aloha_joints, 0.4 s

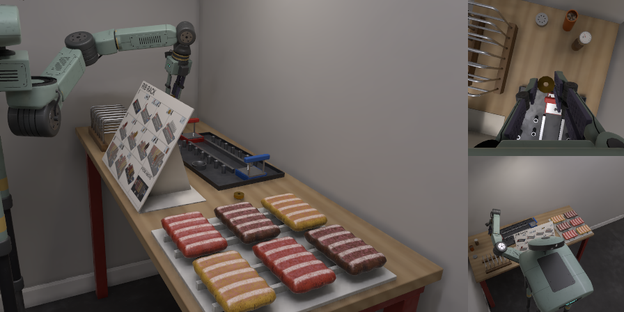R joints -65 116 86 79 83 109 -119, 719 287 173, -10 34 -93, 96 27 0, 28. Torso joints 612. Base. Camera 220 -1286 505, 42 84 -34, 90 -43 5
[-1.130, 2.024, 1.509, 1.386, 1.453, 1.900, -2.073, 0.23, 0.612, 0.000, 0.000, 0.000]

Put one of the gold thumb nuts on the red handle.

[-0.844, 1.992, 1.649, 1.137, 1.377, 1.976, -2.487, 0.00, 0.611, 0.000, 0.000, 0.000]
